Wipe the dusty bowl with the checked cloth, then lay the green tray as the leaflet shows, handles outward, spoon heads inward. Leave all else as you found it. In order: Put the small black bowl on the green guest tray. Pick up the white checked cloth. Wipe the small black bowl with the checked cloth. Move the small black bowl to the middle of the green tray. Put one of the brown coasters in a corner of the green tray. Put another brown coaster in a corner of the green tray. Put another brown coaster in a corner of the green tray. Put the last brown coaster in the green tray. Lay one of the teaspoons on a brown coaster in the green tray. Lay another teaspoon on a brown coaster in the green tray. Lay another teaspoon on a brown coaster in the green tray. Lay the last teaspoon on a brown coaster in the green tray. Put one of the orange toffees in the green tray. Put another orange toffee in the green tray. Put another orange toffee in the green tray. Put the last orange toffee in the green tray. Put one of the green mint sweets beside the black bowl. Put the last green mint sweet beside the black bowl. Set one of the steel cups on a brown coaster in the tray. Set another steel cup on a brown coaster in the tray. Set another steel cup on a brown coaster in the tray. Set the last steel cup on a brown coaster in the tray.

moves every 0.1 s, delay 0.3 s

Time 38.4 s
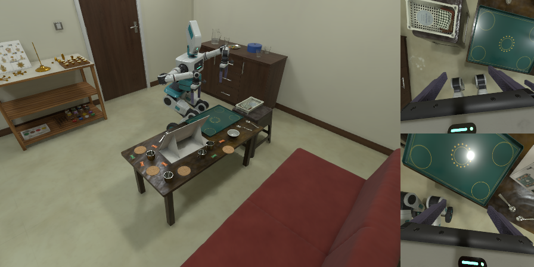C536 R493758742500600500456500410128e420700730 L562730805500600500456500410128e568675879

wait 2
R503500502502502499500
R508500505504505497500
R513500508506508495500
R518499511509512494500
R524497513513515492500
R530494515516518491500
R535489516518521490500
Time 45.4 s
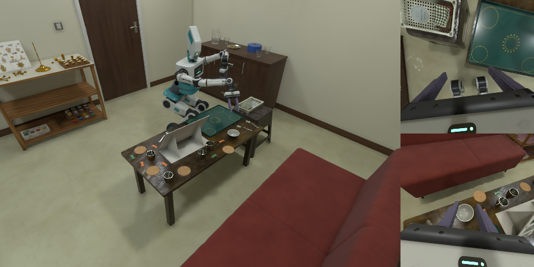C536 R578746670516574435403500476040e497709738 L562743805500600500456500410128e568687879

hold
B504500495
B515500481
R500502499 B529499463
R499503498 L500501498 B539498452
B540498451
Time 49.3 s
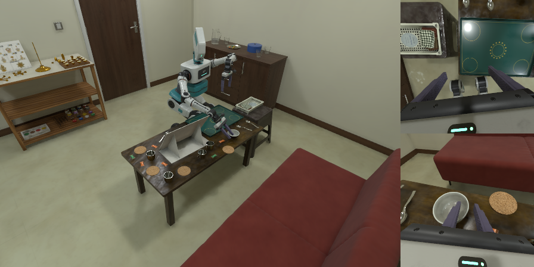C536 R574799651566566465442516420040e470739719 L568743779500600500441500419128e587687851

R500500500
hold
hold
hold
hold
hold
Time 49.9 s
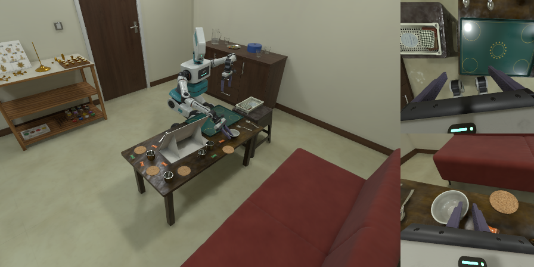C536 R574800651566566465442516420010e470739719 L568743779500600500441500419128e587687851

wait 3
R500501500
hold
hold
R500485501 L520514506500517500460
R500469504 L540528513500534500460
R504464515499499499500e486479494 L547533516500539500460
R505472530500497499500 L546532515500539500500
R507485547501495500500 L546533515500539500460e516522520
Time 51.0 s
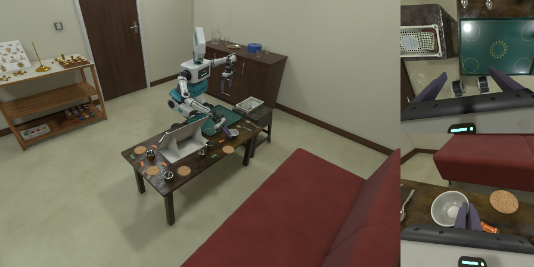C536 R574796652566566465442516420008e468736718 L575747781500600500428500431128e592693854

R508496560501493500500 L546532516500539499460e513520519
R507501566500492500500 L546531515500540499462e511521517
R505502567500492500500 L546532515500540499500e509519514
R503503569501492500500 L546532515500539499500
R500504569501491500500 L544530514500537499500
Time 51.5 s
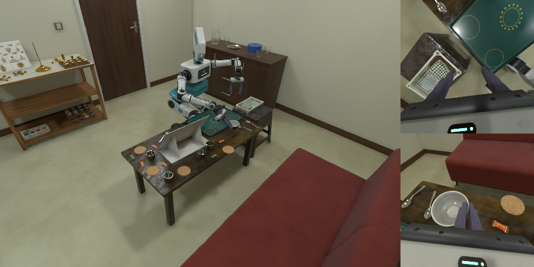C536 R577786675569566470448515416008e459730716 L600765789499600500400499499088e601706864

R499503568501491500500 L537526512500532499500
R497503568501492500500 L529521509499526499500
R494503568501492500500 L520514507499518499500
R492503568500492500500e503507501 L513508504500510499500
R490503566500491500500e504507501 L506503501500505500500
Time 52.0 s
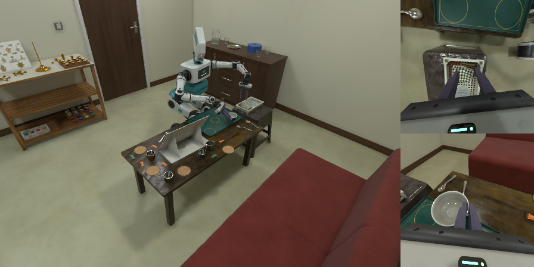C536 R579787712572566480461515409008e456733717 L623781796500600500422499562050e604715869

R488504563501492500500e505508501 L501501500500501500500
R488503554501493500500e507508502
R490502543501494500500e507507502
R493501529501496500500
R495502517500497500500
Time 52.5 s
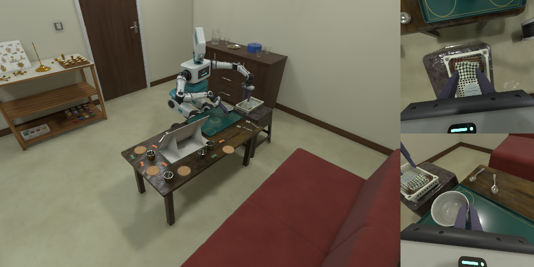C536 R574789749575566491475515404008e459738718 L628784798500600500431500572050e604716869

R498501508
hold
hold
hold
hold
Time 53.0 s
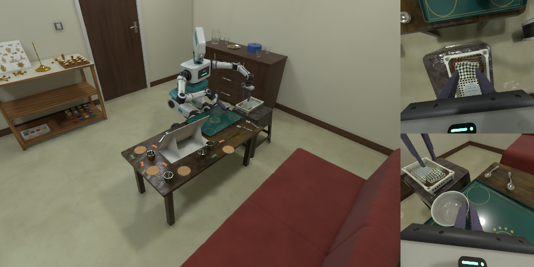C536 R571790760575566496481515403008e460739718 L628784798500600500431500572050e604716869

hold
R500499500
hold
R500499500
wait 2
L505514504
L509528508
L510532509
L508527507e501510503
L506524504
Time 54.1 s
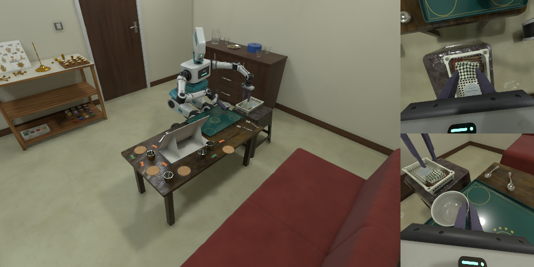C536 R571790760575566496481515403008e460739718 L629789799500600500431500572050e604719870

L504520502
L501518501
L500515500
L500509500
L500503500500501500492
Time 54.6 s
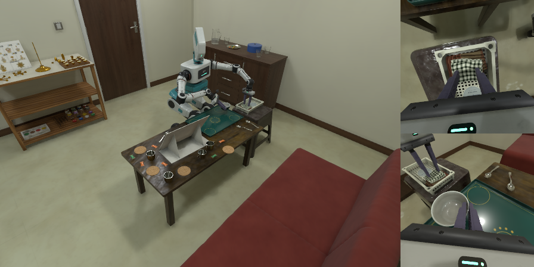C536 R571790760575566496481515403008e460739718 L633802801500600500431500572050e604725870

L500500500
L500500500500501500490
hold
L500500500500499500490
L500501500500500500490
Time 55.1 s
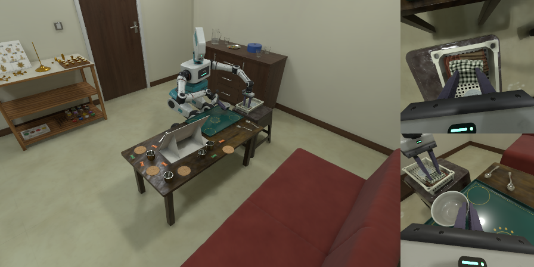C536 R571790760575566496481515403008e460739718 L633806801500600500432500573050e604726870

L500501500500501500490
L500500500500500500495
L500500500500499500490
L500501500500500500500
L500501500500501500494
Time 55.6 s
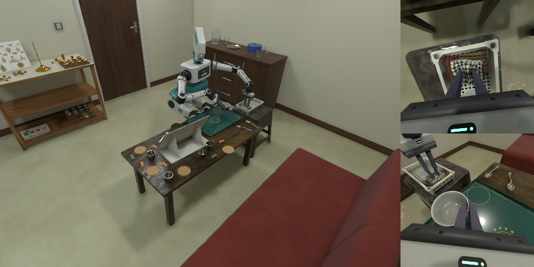C536 R571790760575566496481515403008e460739718 L633806801500600500432500573025e604726870

L500500500500500500500
L500500500
L500500500500499500500
L500501500500499500493
L500501500500500500493
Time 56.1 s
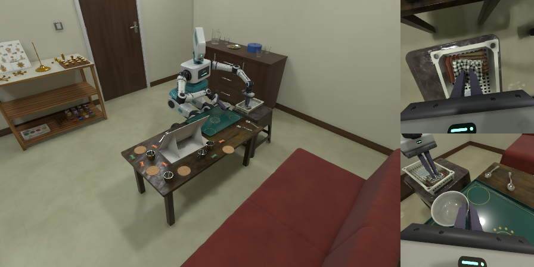C536 R571790760575566496481515403008e460739718 L633806801500600500432500573013e604727870

hold
hold
hold
hold
hold
L500500500
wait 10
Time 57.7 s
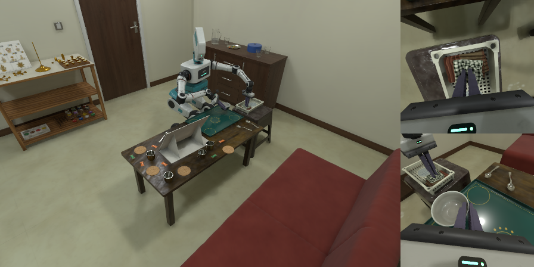C536 R571790760575566496481515403008e460739718 L633806801500600500431500573007e604727870

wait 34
L500487500
L500473500
R500499500 L500461500e502479504
L500454500e500475503
L500445500e499474500
L499440500e497472499
L494441497e495472497
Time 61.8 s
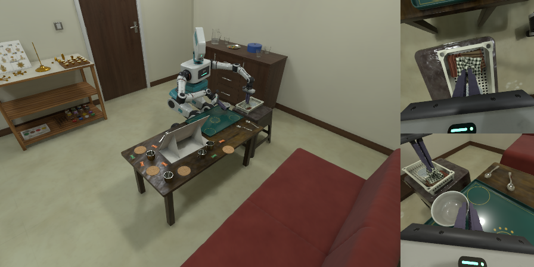C536 R571790760575566496481515403008e460739718 L633790801500600500431500573007e605718871

L486446493500499500500e494474494
L474456487499498502500
L462464481497497503500
L452472477496496504500
L447476475496495504500
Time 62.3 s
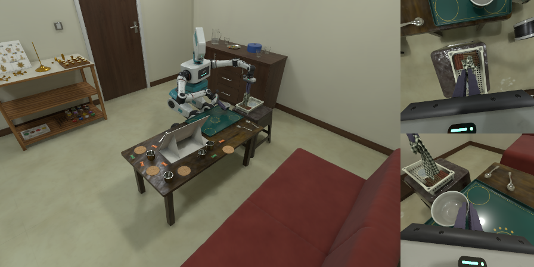C536 R571790760575566496481515403008e460739718 L626760798499600499430500572007e602704869

L445479473496495504500e493488487
L445481473496496504500e492488485
R500500500 L444482473496496504500e491491483
L445485473496495505500e489490481
L450490474495495504500
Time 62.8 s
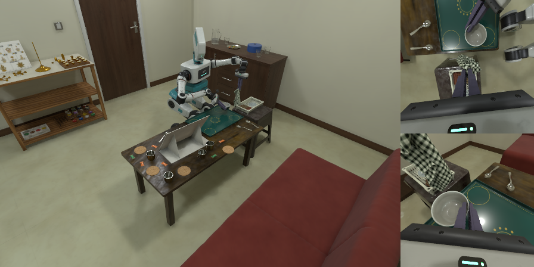C536 R571790760575566496481515403008e460739718 L598746785493599491424501565007e599698864

L456499478495496504500
L469513485
L483527492
L493537497
L499541499e507518503
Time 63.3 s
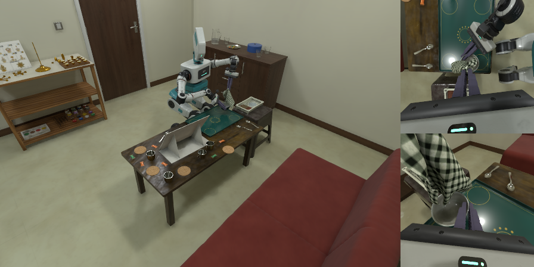C536 R571790760575566496481515403008e460739718 L571746773488598484420500560007e594697856

L501542500e506518502
L500541500e505519501
L500539500e505519503
L501536501e504517502
L500534500
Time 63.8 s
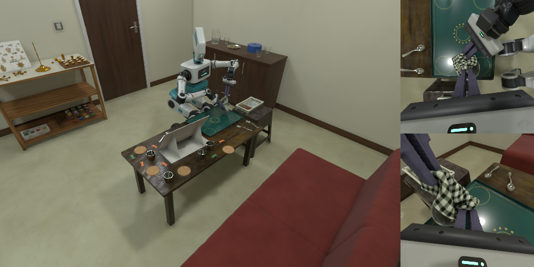C536 R571790760575566496481515403008e460739718 L570766772488598484420500560007e597707856

L500532500
L500527500
L500521500
L500515500
L500509500
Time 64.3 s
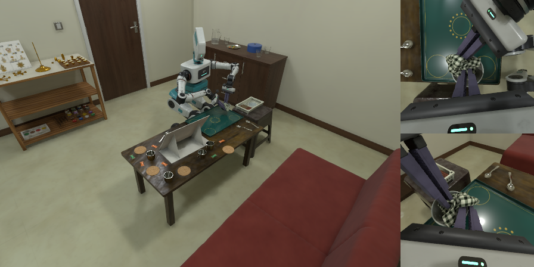C536 R571790760575566496481515403008e460739718 L570785772487598483420500560007e599716856

L500504500
hold
hold
L500508499
L500516497
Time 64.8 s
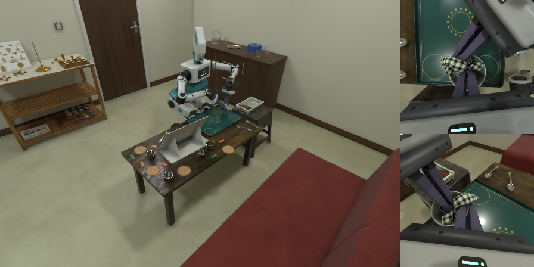C536 R571790760575566496481515403008e460739718 L570789772488598483420500560007e599719856

L504517495
L508513495
L509508502
L507504510500499499500e505498510
L501503513e505495510
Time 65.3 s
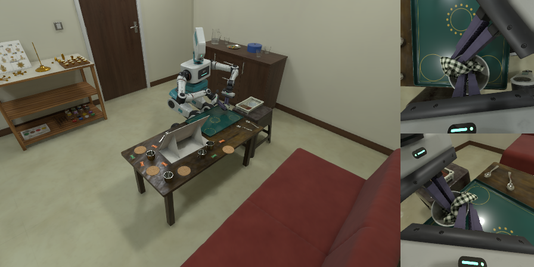C536 R571790759575566495480514403008e461740718 L572795770487598483420500560007e598722854

L495503511
R500496499501500499500 L491503506
R500497499 L488503501
L489503495
L493502491
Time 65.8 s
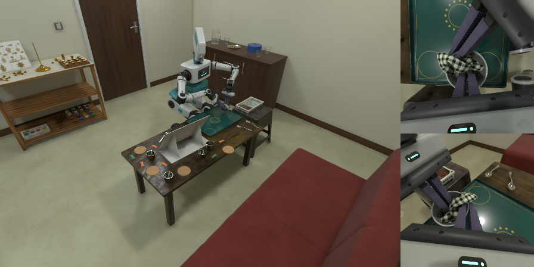C536 R571790760574567496481515403008e461740718 L571796774488598482419501559007e600721858

L500502489
L505502490
L510501494
L514500499
L513500506
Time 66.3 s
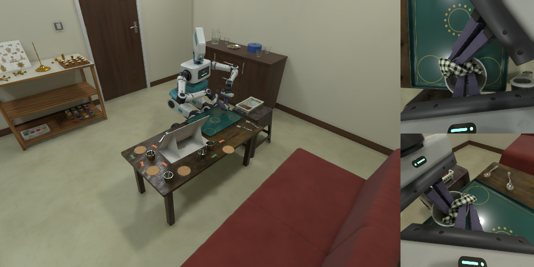C536 R571790759575566494480514403008e461740718 L569796770488598483420500559007e598722853

L510500512
L503500515
L496500516
L488500511
L483500504e498495496
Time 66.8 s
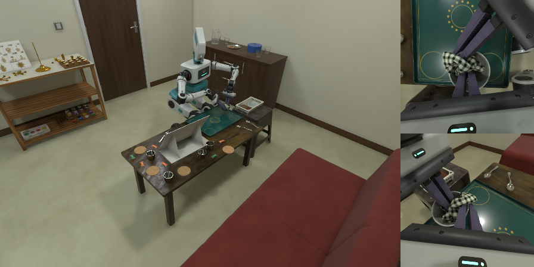C536 R571790760575566495481515403008e461740718 L573795774488598482420500559007e600722858

L482500494
L486500487
L497501483
L507501482
L516499486
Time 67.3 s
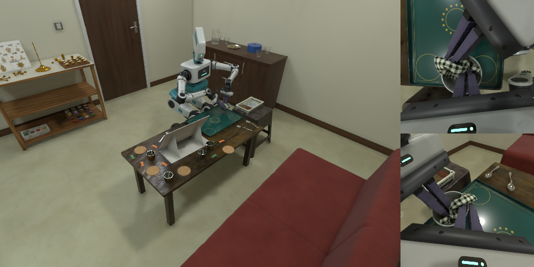C536 R571790760575566495481515403008e460739718 L566794773488598483419501559007e598720855

L522496493
L522496504
L519497515
L509498523e512496523
L497499526e510495523
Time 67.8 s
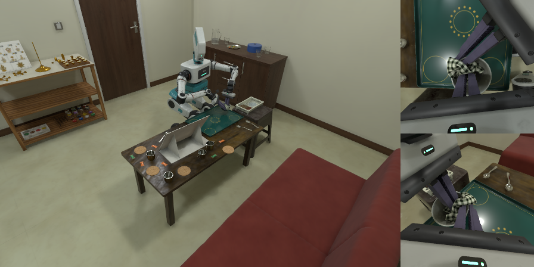C536 R571790759575566494480515403008e461739718 L574793769487598484420499560007e597721853

L485499520e505494512
L476499510
L474498496
L478499484
L492504477
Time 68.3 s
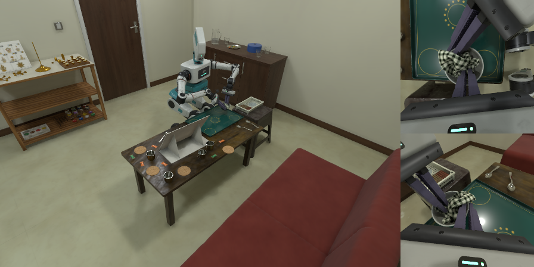C536 R571790761575566496481516403008e460740718 L568792778488598482419501559007e601719861

L507507477
L517505482
L523501490
L527492499
L527486509e508491515
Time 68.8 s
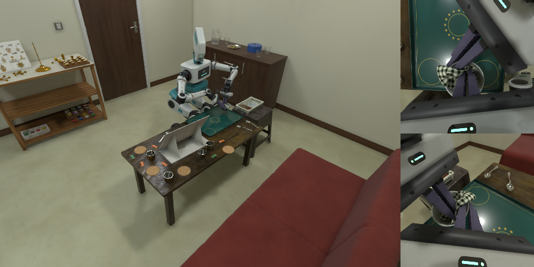C536 R571790758575566494480514403008e460739718 L569794768487598484420499560007e596721851

L518489521e512489525
L506496530
L493498528
L483499520
L476499507
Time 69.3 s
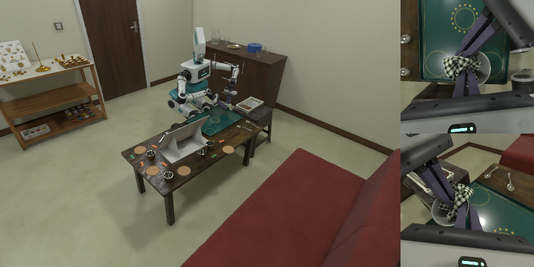C536 R572790760575566495480516403008e461740718 L575789776487598482420500560007e601718860

L472499496
L477500485
L486501477
L501510477
L515518481
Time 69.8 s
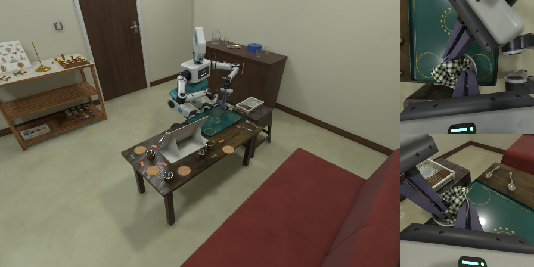C536 R571790760575566495481515403008e460739718 L563789775488598483420500559007e600718857

L520513486e497506494
L521502491
L525487495
L527478501
L520483513
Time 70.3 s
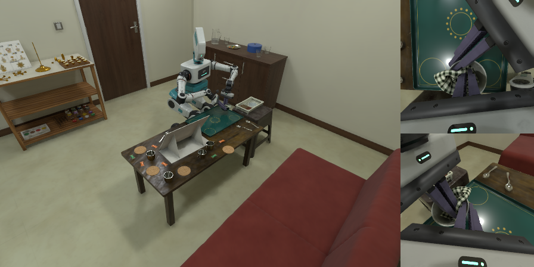C536 R571790758575566494479514403008e460739718 L570794768488598484420499559007e596721851

L512493524
L503498528
L493500527e509493523
L482501520
L475501511
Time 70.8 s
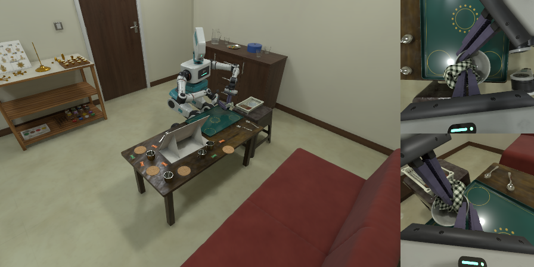C536 R572790760575566495480515403008e462740718 L576787775487598483420500560007e601718860

L473501499
L474501489
L483504480
L492506478
L499502496
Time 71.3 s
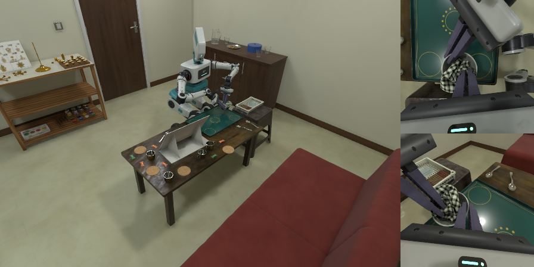C536 R571790760575566496481516403008e460739718 L565788777488598483419501559007e600717858

L503498518
L512499524
L521503518e509498521
L525505508
L525504499
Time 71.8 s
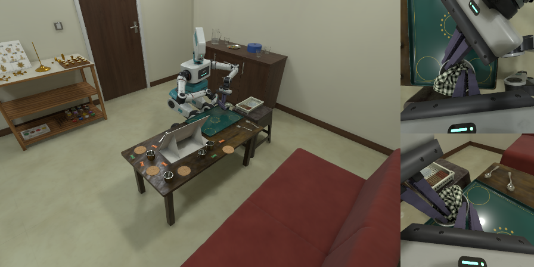C536 R571790760575566496481516403008e460739718 L567789778488598482419501559007e600718859

L512498492
L499491488
L493487487
L493489489
L495492492
